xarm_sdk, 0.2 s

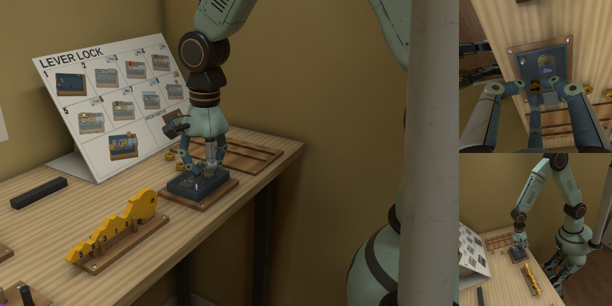R 394 94 52, 2 1 -100, 89 -46 1, 19, tips 0 -18 146, 15 8 146, -16 9 145. Base. Camera -184 575 442, 66 -63 -42, -69 -72 0
arm.set_servo_cartesian([393.9, 94.1, 51.9, 179.5, -1.1, 62.7])
arm.set_gripper_position(116)
arm.move_thumb(0.0, -17.9, 145.7)
arm.move_index(14.9, 8.3, 145.6)
arm.move_middle(-15.9, 8.9, 145.4)
base.move(0.0, 0.0, 0.0)

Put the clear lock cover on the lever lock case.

arm.set_servo_cartesian([394.0, 94.1, 50.8, 179.5, -1.1, 62.7])
arm.set_gripper_position(205)
arm.move_thumb(0.0, -26.4, 146.2)
arm.move_index(22.9, 12.8, 146.1)
arm.move_middle(-22.9, 13.4, 145.9)
base.move(-0.1, 0.1, 0.0)
